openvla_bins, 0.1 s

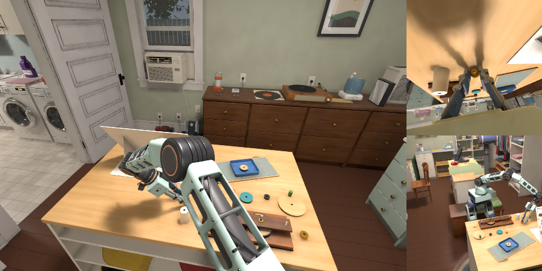R -86 270 816, 61 60 52, -23 -50 84, 25. Base. Camera 685, 0 -85 -52

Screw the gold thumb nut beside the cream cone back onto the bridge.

128 129 129 129 131 124 25 128 128 128
